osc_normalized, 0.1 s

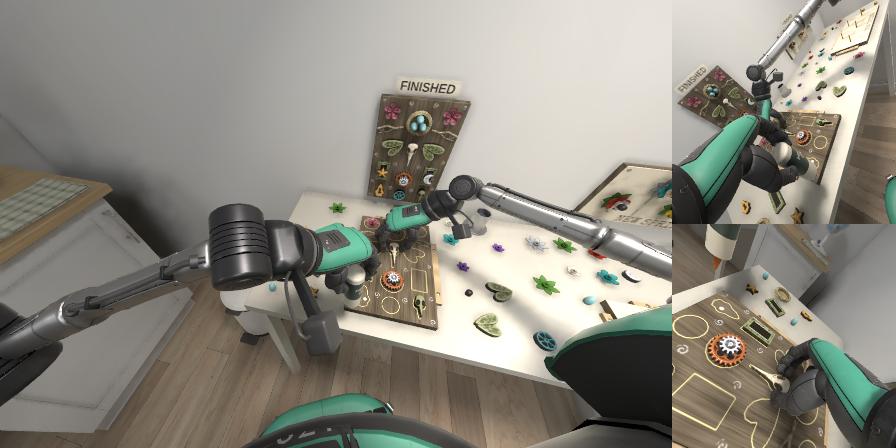R 436 -250 33, -1 1 -100, 38 92 0, 28, tips 15 25 125, 24 68 126, 6 68 125, -10 40 66, -22 39 59. L 297 -93 160, 7 -17 -98, -40 90 -18, 28, tips 16 -25 124, 24 -68 125, 6 -68 125, -10 -43 56, -22 -42 51. Base. Head -12 42. Camera 111 -17 498, 68 -15 -72, -21 -98 1

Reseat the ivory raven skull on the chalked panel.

[0.000, 0.000, 0.000, 0.000, 0.000, 0.000, 0.89, -0.001, -0.015, 0.001, 0.000, -0.006, 0.001, 0.000, -0.008, -0.004, 0.000, 0.000, 0.000, 0.000, 0.000, 0.000, 0.000, 0.000, 0.000, 0.000, 0.000, 0.000, 0.73, 0.000, 0.000, 0.000, 0.000, 0.000, 0.000, 0.000, 0.000, 0.000, 0.000, 0.000, 0.000, 0.000, 0.000, 0.000, 0.000, 0.000, 0.000, 0.000, 0.000]
